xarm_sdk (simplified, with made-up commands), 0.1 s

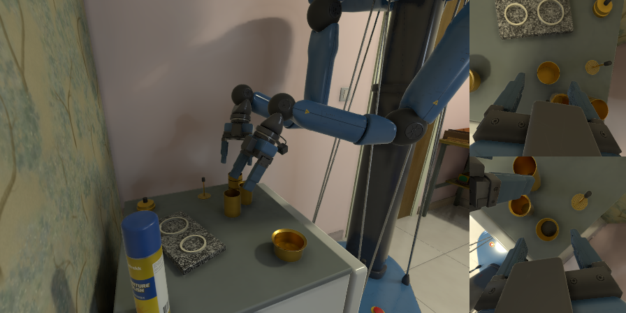R 443 -252 105, 32 25 -91, 61 -79 0, 78. L 521 -134 100, 51 -13 -85, -25 -97 0, 78. Base. Camera 897 313 361, -59 -74 -32, -78 62 -1
right.set_servo_cartesian([443.4, -251.9, 104.5, -179.8, -23.9, 37.7])
right.set_gripper_position(705)
left.set_servo_cartesian([520.9, -134.0, 100.1, 179.8, -32.0, -14.2])
left.set_gripper_position(705)
base.move(0.0, 0.0, 0.0)

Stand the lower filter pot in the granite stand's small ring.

right.set_servo_cartesian([443.3, -252.0, 104.4, -179.8, -23.9, 37.7])
left.set_servo_cartesian([526.9, -135.8, 89.8, 179.7, -32.0, -14.3])
base.move(0.1, -0.1, 0.0)
